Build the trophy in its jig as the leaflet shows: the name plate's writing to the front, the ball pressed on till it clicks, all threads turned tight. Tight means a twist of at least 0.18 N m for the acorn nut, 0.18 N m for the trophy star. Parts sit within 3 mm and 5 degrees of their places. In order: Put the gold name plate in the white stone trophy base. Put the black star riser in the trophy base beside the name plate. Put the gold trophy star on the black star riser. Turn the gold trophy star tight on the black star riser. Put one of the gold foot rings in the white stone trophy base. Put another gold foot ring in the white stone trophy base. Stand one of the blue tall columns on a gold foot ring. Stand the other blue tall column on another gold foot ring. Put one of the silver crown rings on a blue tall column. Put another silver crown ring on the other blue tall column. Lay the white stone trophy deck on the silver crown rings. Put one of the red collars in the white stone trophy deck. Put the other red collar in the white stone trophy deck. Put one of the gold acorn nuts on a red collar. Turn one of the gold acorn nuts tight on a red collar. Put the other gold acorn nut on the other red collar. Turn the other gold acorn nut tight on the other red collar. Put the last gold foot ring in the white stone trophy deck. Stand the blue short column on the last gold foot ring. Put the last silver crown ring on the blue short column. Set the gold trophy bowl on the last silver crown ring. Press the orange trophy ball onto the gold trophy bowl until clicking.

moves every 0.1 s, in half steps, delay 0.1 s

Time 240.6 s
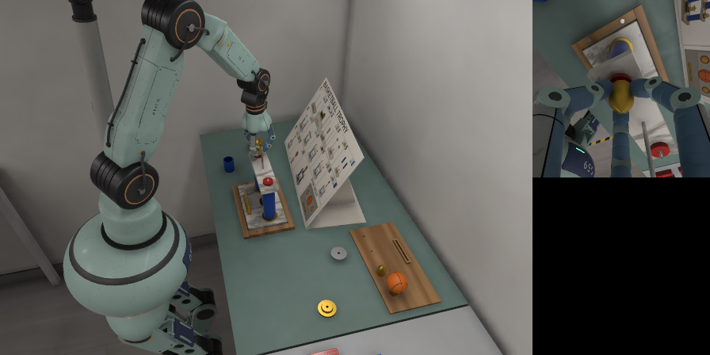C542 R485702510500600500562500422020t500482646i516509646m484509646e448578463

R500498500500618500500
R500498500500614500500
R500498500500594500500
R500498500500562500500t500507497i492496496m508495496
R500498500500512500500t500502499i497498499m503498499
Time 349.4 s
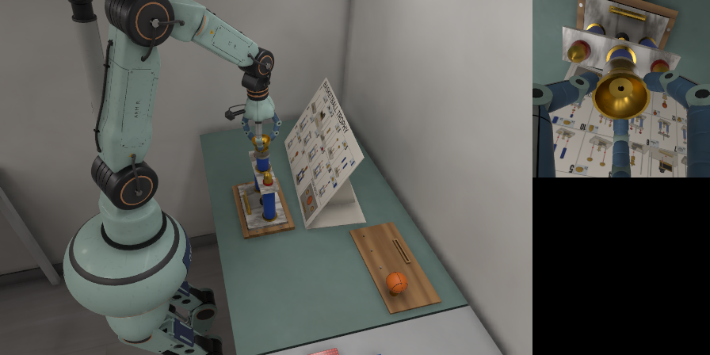C542 R488681493500600500507500600050t500467646i529517646m471516646e437568445

R501510502
R501512502
R500510500
R500510500
R500510500
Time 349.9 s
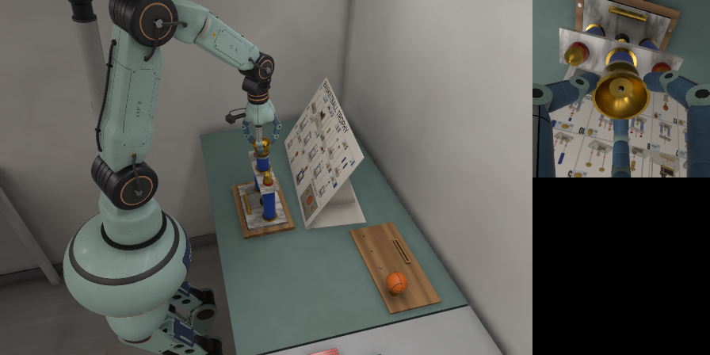C542 R488684493500600499507500600050t500467646i529517646m471516646e438568446

R500510500
R500500500
Ri490495497m510495497
hold
hold
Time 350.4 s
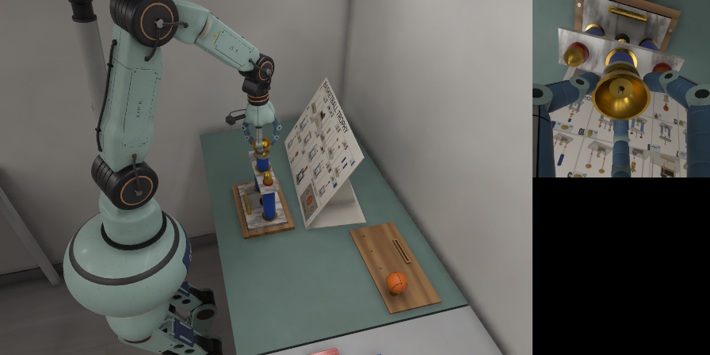C542 R488685493500600500507500600050t500467646i528517646m472516646e438569446

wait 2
Rt500506498i492496498m508496498
Rt500502499i497499499m503498499
Rt500499500i501500500m499500500
Rt500497500i503502500m498501500
Rt500495500i504502500m496502500
Rt500494500i505503500m495503500
Rt500496500
